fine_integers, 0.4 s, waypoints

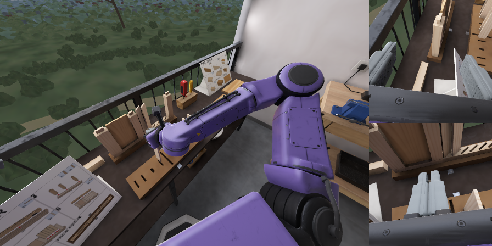R 474 -29 1079, 76 30 -58, 36 -93 -2, 5. L 489 395 1179, 52 -69 -49, -84 -53 -15, 94. Base. Camera 122 -33 1483, 62 -27 -73, -40 -92 0
47440,-2850,107867,-25920,-4688,-13401,477,48885,39489,117932,20788,-12647,13197,9400,0,0,0

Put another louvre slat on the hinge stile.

54970,-2924,109165,-27646,-728,-14447,0,48939,39606,117863,20749,-12666,13207,9400,-2,1,-3
